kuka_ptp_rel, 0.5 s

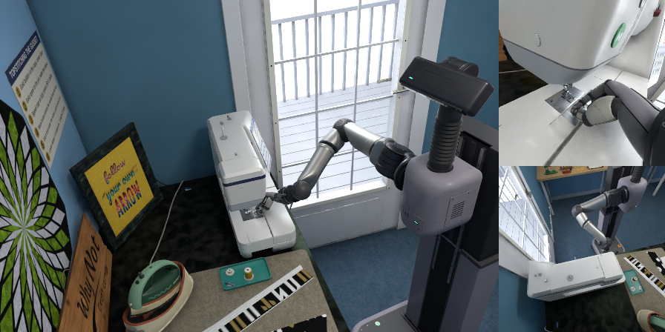R joints 113 95 41 121 12 66 -26, 458 -420 98, 68 2 -74, 10 -99 7, 0, tips 16 35 102, 14 44 103, 6 37 58, -8 34 52. Torso joints 726. Base. Camera 837 703 1127, -26 -78 -57, -92 37 -10

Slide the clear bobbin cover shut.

PTP_REL {A1 0.18, A2 2.23, A3 0.78, A4 -1.12, A5 0.08, A6 -2.18, A7 -2.41}
SET_middle({middle_x 0.0, middle_y 0.1, middle_z -2.5})
SET_ring({ring_x 0.0, ring_y 0.6, ring_z -3.8})
